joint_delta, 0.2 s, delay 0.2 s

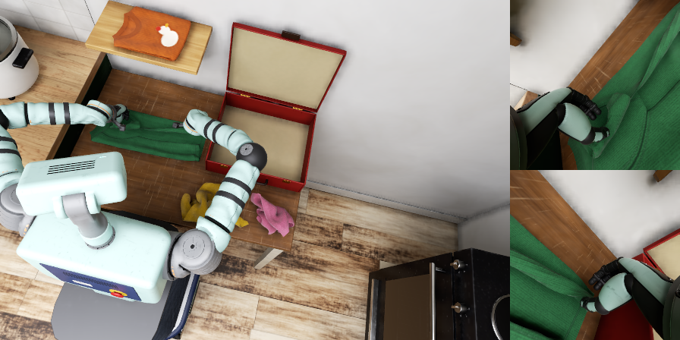R joints 98 38 -103 85 -136 61 -112, 602 -74 836, -8 0 -100, 100 0 -8, 25, tips 12 21 105, 18 58 105, 3 58 105. L joints 75 67 -80 110 67 -70 94, 535 220 841, -7 0 -100, -100 0 7, 24, tips 12 -21 104, 18 -58 105, 3 -58 105. Torso joints 211. Base. Camera -40 -299 2036, 40 -2 -92, 23 -97 12

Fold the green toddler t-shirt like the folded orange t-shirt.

R501497504484530499472508t500497500i500504500m500503500 L509493499482529499481508t500505500i500496500m500496500 B500500500
